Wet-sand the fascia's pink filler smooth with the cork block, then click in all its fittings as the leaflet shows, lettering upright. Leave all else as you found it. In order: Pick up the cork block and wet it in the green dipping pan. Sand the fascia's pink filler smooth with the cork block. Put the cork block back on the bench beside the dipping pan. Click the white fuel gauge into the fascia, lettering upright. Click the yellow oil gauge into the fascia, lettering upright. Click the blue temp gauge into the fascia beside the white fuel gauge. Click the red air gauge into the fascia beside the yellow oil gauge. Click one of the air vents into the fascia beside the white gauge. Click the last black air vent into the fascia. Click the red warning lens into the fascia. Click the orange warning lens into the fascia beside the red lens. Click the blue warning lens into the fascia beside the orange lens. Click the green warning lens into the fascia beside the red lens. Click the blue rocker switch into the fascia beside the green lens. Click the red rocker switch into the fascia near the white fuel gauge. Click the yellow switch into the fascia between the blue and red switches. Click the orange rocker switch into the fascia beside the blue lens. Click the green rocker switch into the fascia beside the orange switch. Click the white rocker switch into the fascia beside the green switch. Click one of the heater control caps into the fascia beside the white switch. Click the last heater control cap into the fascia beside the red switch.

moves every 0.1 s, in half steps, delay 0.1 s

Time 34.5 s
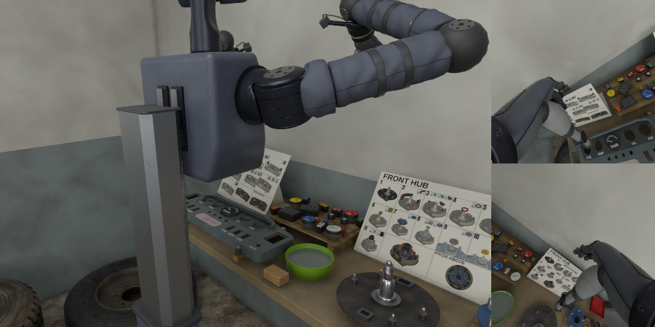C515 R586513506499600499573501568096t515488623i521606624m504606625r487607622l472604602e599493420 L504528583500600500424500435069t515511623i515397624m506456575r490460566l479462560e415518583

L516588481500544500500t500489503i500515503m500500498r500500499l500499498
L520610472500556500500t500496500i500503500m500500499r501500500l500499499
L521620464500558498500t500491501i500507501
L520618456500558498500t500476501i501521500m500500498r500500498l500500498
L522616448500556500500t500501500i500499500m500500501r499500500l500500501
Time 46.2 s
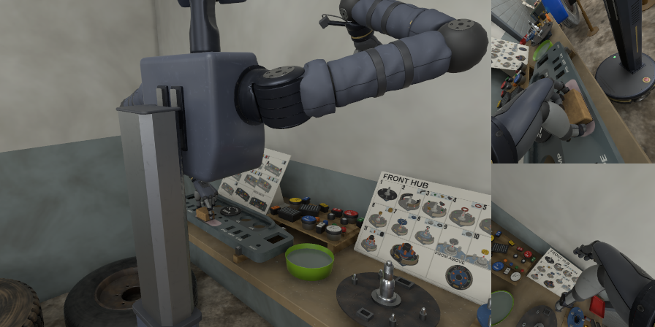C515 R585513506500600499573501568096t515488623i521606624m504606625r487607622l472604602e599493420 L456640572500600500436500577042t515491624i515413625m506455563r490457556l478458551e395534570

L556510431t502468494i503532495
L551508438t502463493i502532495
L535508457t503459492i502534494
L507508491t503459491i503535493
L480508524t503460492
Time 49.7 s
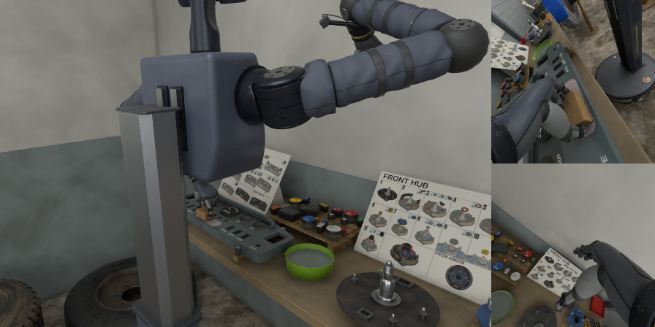C515 R586513506499600499573501568096t515488623i521606624m504606625r487607622l472604602e599493419 L455641573500600500436500577043t515493624i514415625m506455563r490457556l478458551e395536569

L540510448t502462493i504536493
L553508433t502463494i504534494
L549508438t502464494i503533494
L537510457t502465495i503532495
L507508491
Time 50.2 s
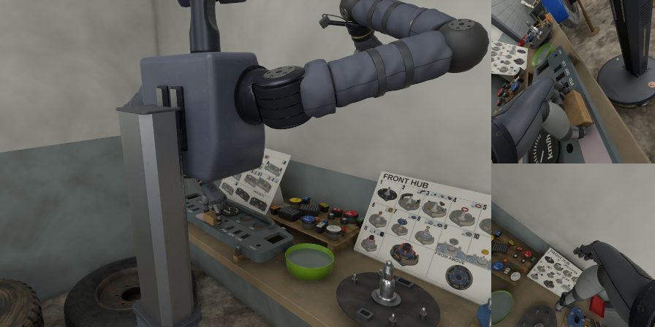C515 R586513505499600499573501568096t515488623i521606624m504606625r487607622l472604602e599493420 L466641560500600501436499577044t515494624i514416625m506455563r490457556l478458551e397539569

L480508522t502466495i503530495
L454510552i504532495
L442510569t503464494i505538492
L445510563t503463493i505541491
L460510544t503462492i504541490
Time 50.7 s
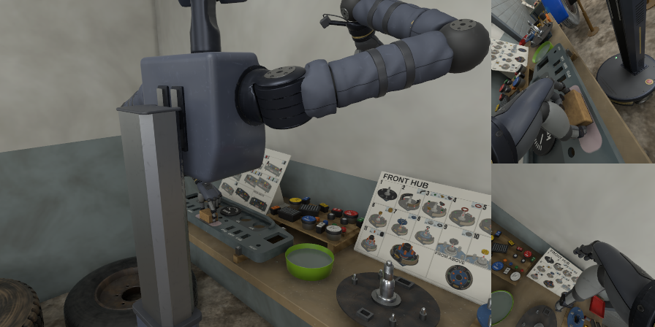C515 R586513505499600499573501568096t515488623i521606624m504606625r487607622l472604602e599493419 L457640571501600500436500577043t515492624i516414625m506455563r490457556l478458551e395536569

L489510511t503461492i503539491
L516510481
L540510450
L555510433t504461493i502535493
L551508438t504463494i502534494
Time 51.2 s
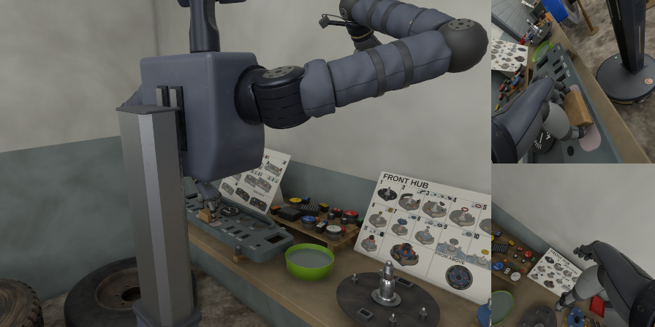C515 R585513506500600499573501568096t515488623i521606624m504606625r487607622l472604602e599493420 L462641565500600501436499577043t514494624i516416625m506455563r490457556l478458551e395538569

L538508453t504464494i502532494
L520508474t504465495
L513508483t502457493i503530494
Lt502454492i503534492
Li503534492
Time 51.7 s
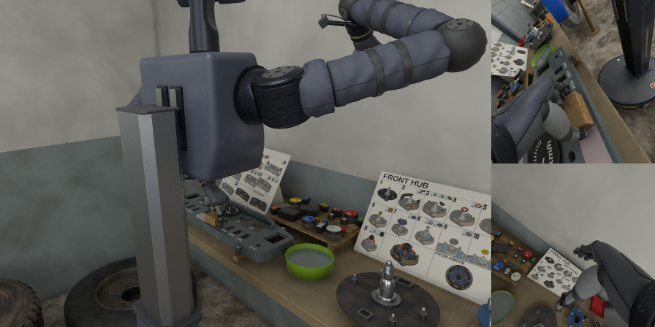C515 R585513506500600499573501568096t515488623i521606624m504606625r487607622l472604602e599493420 L467641559500600501436499577045t515497624i516419625m506455563r490457556l478458551e397540569

L502496500i503535491
L500480502
L504464504t504455491i502538490
L515452513t505453489i502541488
L528448522
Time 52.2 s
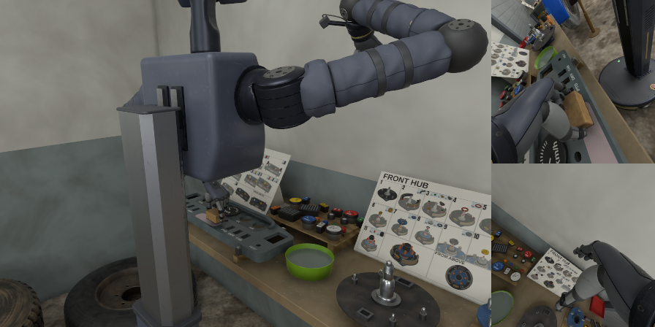C515 R586513506500600499573501568096t515488623i521606624m504606625r487607622l472604602e599493419 L468634560500600501436499577044t515495624i513417625m506455563r490457556l478458551e396536570

L528458520t504454490i507539490
L517476515t502457491i506537491
L509490507t501461493i505534493
Lt501464494i503532494
Lt501466495i504530495
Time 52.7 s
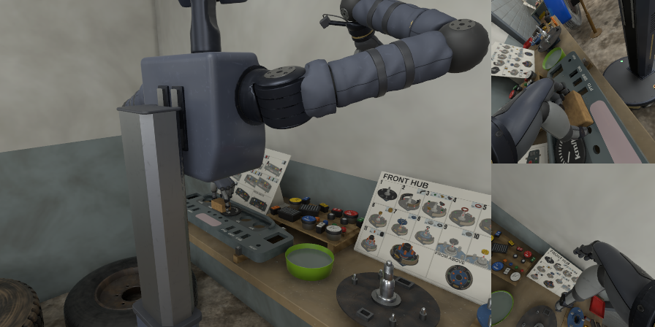C515 R586513506499600499573501568096t515488623i521606624m504606625r487607622l472604602e599493420 L473628563500600500436499577044t516494624i514416625m506455563r490457556l478458551e396535571

Lt501467495i504529495
L500496500t501466495i503531494
L500482500t502464494i504535492
L500466500t502463494i504536492
L500458500
